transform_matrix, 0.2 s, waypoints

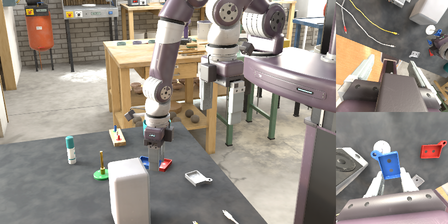R 461 -168 97, 3 -2 -100, -70 -71 0, 44. L 411 52 320, 0 0 -100, 0 -100 0, 94. Base. Camera 911 681 633, -47 -81 -37, -86 50 -1
right matrix: 0.710 -0.703 0.029 0.461 -0.703 -0.711 -0.022 -0.168 0.036 -0.005 -0.999 0.097; gripper: 0.044
left matrix: 1.000 0.000 -0.002 0.411 0.000 -1.000 0.001 0.052 -0.002 -0.001 -1.000 0.320; gripper: 0.094
base: 0.000 0.000 0.000

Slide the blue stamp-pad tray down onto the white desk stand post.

right matrix: 0.711 -0.704 -0.006 0.461 -0.704 -0.711 -0.002 -0.169 -0.003 0.005 -1.000 0.101; gripper: 0.034
left matrix: 1.000 0.000 -0.002 0.411 0.000 -1.000 0.001 0.051 -0.002 -0.001 -1.000 0.320
